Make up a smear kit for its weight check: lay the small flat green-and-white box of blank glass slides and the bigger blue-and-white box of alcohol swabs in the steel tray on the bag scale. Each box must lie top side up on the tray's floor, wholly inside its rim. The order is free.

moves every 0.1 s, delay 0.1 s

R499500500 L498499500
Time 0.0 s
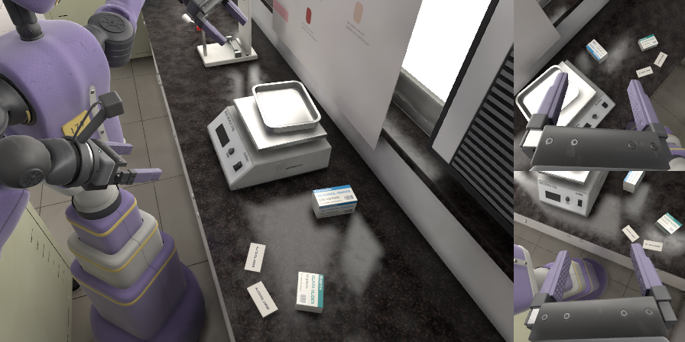C545 R453605358551559562573507433068e392617313 L488587436573559466446519418068e425576498

L499499500
R498499500 L502500500498501501500
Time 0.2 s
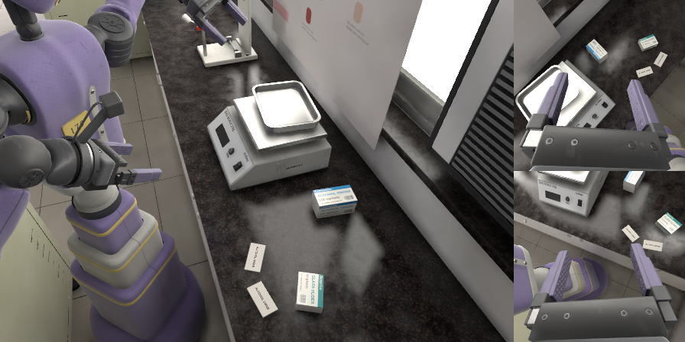C545 R453606358551559562573507433068e392617313 L488587436573559466446519418068e425576497

L505500498496503502500e511507500
L509500497494504504500e518511500
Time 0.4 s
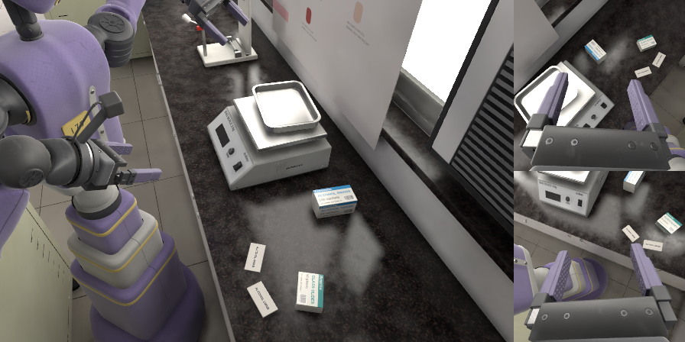C545 R453605358551559562573507433068e392617313 L489587436572559464445517418068e426576498

L515501495492506506500e524514499
L519504491491508507500e529517497
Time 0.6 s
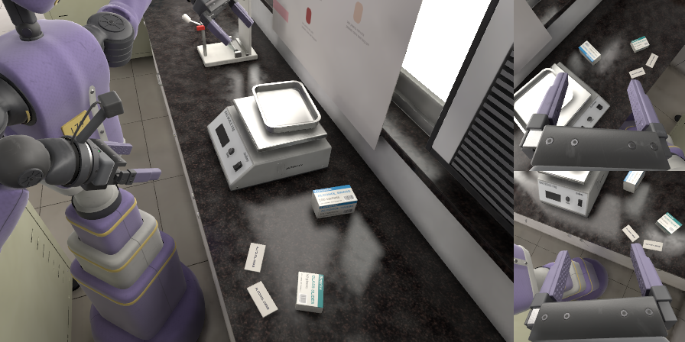C545 R453605358551559562573507432068e392617313 L492587435568560458441510420068e429579498

L522508487490510509500e533519494
L524511481490512510500e539520489
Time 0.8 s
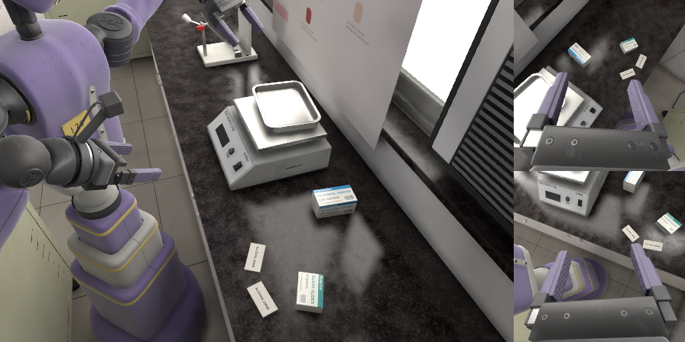C545 R453605358551559562573507432068e392616313 L497588432561561449436501424068e435582497

L526514474491514510500
L526519467493516510500
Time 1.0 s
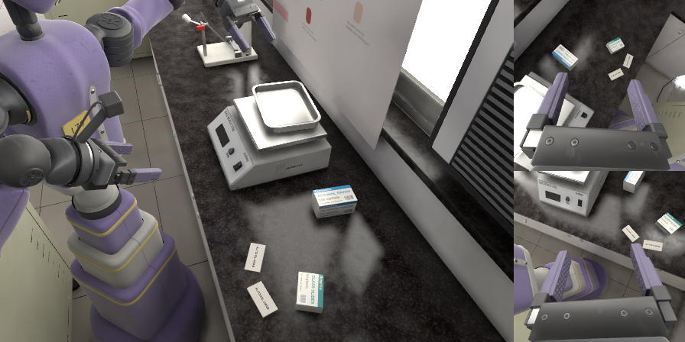C545 R453605358551559562573507432068e392617313 L503591428550561439429489431068e443587495

Re501499500 L524523459495518510500e546515469
L520525451497520509500e546510461
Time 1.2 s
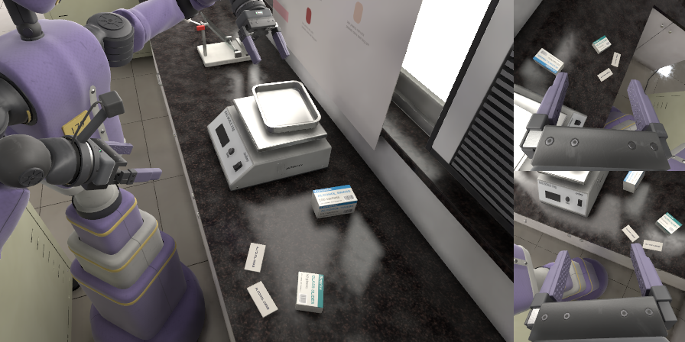C545 R453605358551559562573507432068e392616313 L509596420536562430422480441068e453590490

L515525446501520506500e542503456
L511526443503520504500e537500450
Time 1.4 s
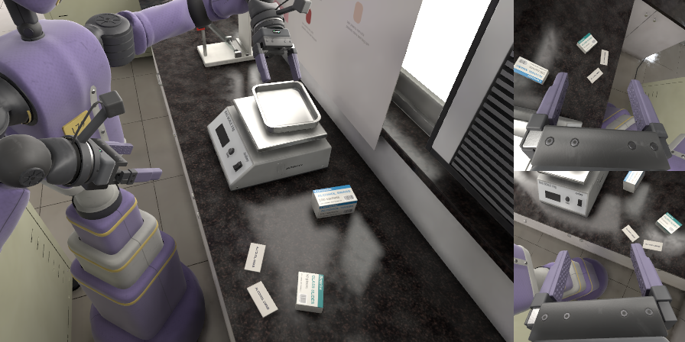C545 R453605358551559562573507432068e392616313 L513602409521563425415474455068e462593482

L507524444506519501500e532493446
L503522446508518498500e525488444
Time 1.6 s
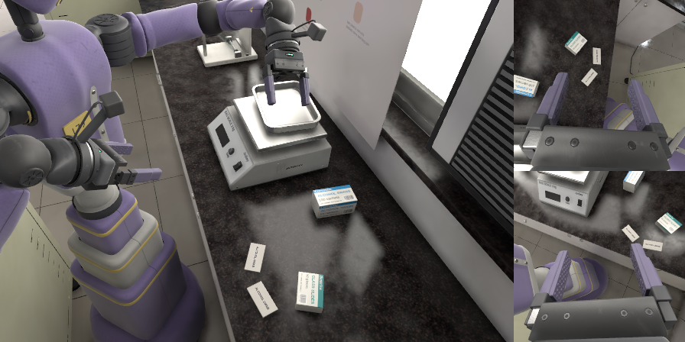C545 R453605358552559562573507432068e392616313 L516608396507565425410472467068e470593471

L501517451509517494500e518487444
Re501500500 L500512457510515491500e511485445
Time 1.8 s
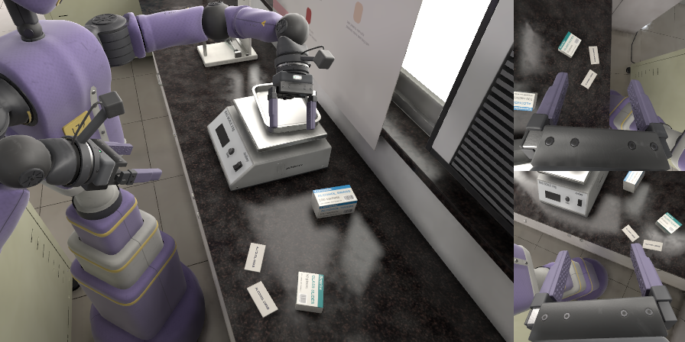C545 R453605358551559562573507432068e392616313 L517613384499570429405476478068e476590459

L500507464510514489500e504484449
L501501470510512488500e500483450
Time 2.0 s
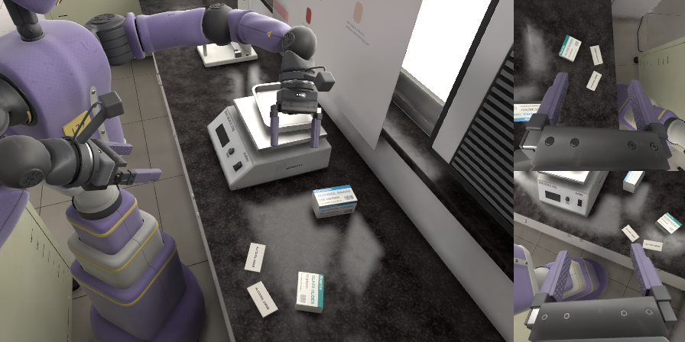C545 R453605358551559562573507432068e391616313 L517615375496576435402484488068e478587448

L502497475509510487500e496485455
L502493480508508487500e493489462
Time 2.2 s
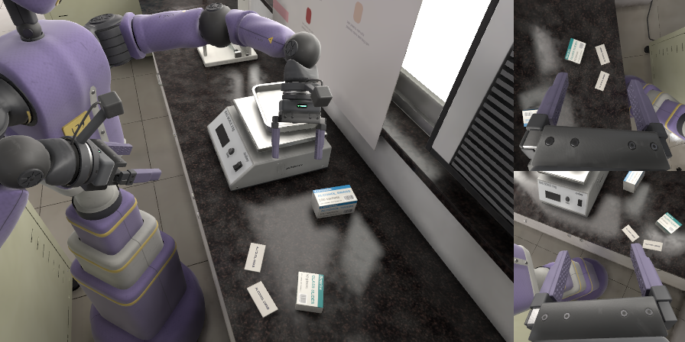C545 R453605358551559562573507432068e391616313 L518615369497581441400494496068e478583438

L501491485506507488500e493490468
L500491489505506490500
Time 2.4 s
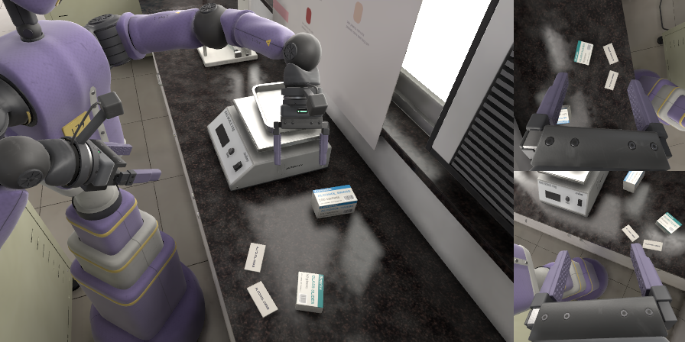C545 R453605357551559562573507432068e391616313 L519614364502584446400503502068e477580430

L500492494503504492500
L499495498
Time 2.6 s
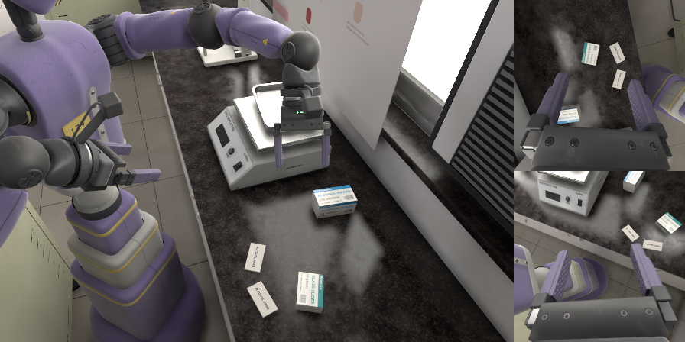C545 R453605357551559562573507432068e391616313 L519612362505586448401510507068e475578425

L498498501500500498500
L497500502
